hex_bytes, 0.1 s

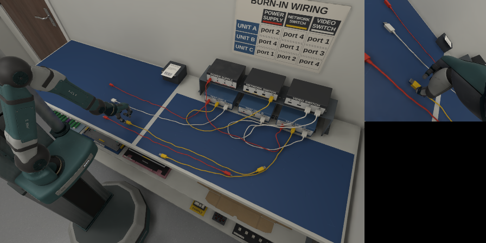R -393 919 768, 8 100 -5, 51 0 86, 16, tips 15 25 125, 15 69 125, 7 44 75. Base. Camera 1819, -8 78 62, 100 10 0

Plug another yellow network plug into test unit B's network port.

8067FE858800800800D3E800800800800800800800800800800800800
